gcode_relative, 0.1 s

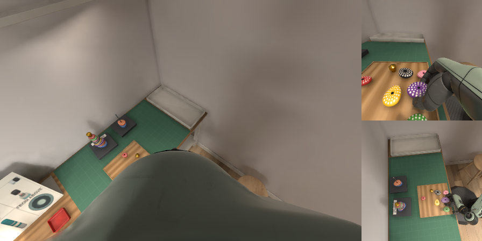R 279 260 32, 48 22 -85, 41 -91 0, 30, tips 19 22 149, 20 88 150, 8 52 79, -13 50 71. Base. Camera 99 -9 980, 53 -7 -84, -13 -99 0

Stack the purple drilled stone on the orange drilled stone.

G91 G1 X8.4 Y2.8 Z8.5 A0.0 B0.0 C1.0 S15.3
M100 (ring) 0.0 0.5 -1.6
